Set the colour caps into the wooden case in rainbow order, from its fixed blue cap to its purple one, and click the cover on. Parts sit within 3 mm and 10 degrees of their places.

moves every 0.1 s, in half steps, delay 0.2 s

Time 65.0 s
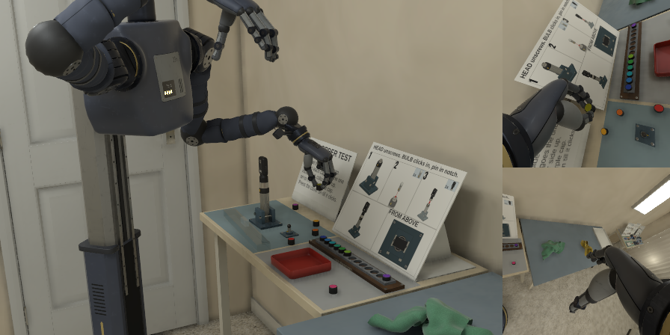C514 R498521562500600500592500461096t515488623i521606624m504606625r487607622l472604602e417513532 L549634721502600500411501546012t515464623i524436625m506438624r490457556l478458550e454599761

L526514398499488497500
L523522399501488498500
L521528398500488500500t502484494i498512496m499507497
L520532400498488499500e532514433
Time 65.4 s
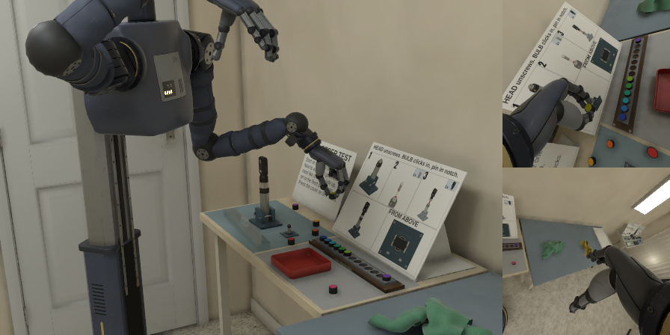C514 R498521562500600500592500461096t515488623i521606624m504606625r487607622l472604602e417513532 L555635698502600499407502537012t515464623i524436625m506438624r490457556l478458550e464607744

L517538403499488497500t502481492i498513495m500508496e543504466
L515544406499488497500t503478491i498515495m500510496e551496479
L515552415499490497500t503477490e550494474
L513560423498492499500e543494468
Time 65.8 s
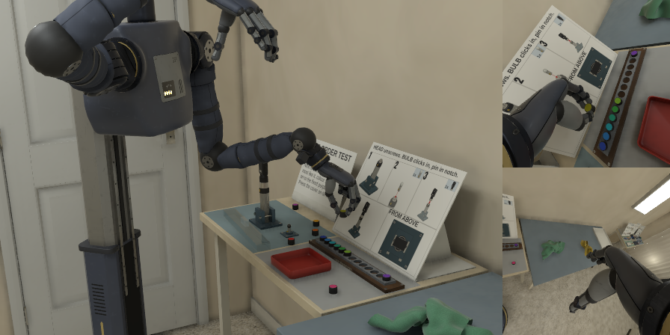C514 R497521562500600500592500461096t515488623i521606624m504606625r487607622l472604602e417513532 L559642676503600499404503529012t515464623i523436625m506438624r490457556l478458550e471611730

L506564445498494499500e533496476
L502560470500496500500e522496491
L501546489e517496502
L500528500e512496508
